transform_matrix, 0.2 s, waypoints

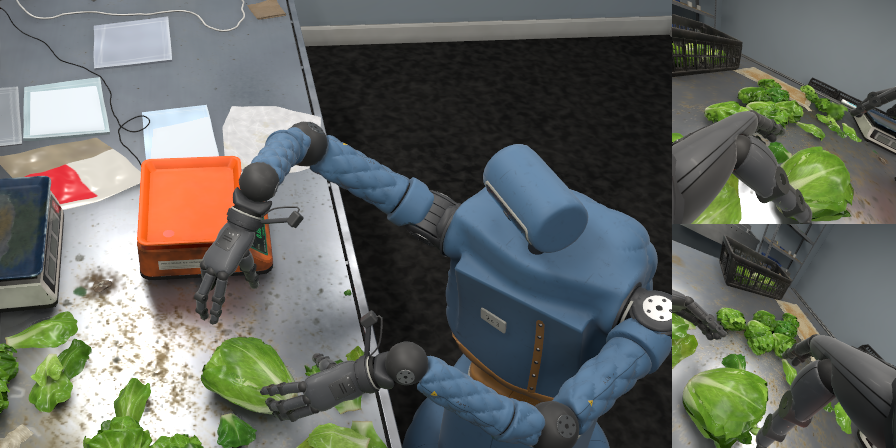R 662 -379 201, 5 8 -100, 100 -3 4, 96, tips 17 -13 122, 29 106 123, 6 107 125, -13 40 67. L 686 -211 126, -16 -82 -56, -99 13 8, 96, tips 17 13 122, 29 -106 123, 6 -107 125, -18 -107 121. Camera 1542 451 1382, -63 -44 -64, -60 80 4
right matrix: 0.029 0.998 0.048 0.662 0.996 -0.033 0.083 -0.379 0.084 0.045 -0.995 0.201; gripper: 0.096; thumb: 0.017 -0.013 0.122; index: 0.029 0.106 0.123; middle: 0.006 0.107 0.125; ring: -0.013 0.040 0.067
left matrix: -0.009 -0.988 -0.156 0.686 -0.562 0.134 -0.816 -0.211 0.827 0.081 -0.556 0.126; gripper: 0.096; thumb: 0.017 0.013 0.122; index: 0.029 -0.106 0.123; middle: 0.006 -0.107 0.125; ring: -0.018 -0.107 0.121

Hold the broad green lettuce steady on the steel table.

right matrix: 0.029 0.998 0.046 0.661 0.996 -0.033 0.083 -0.378 0.084 0.044 -0.995 0.185; ring: -0.013 0.040 0.066
left matrix: -0.010 -0.987 -0.158 0.684 -0.562 0.136 -0.816 -0.212 0.827 0.081 -0.556 0.109
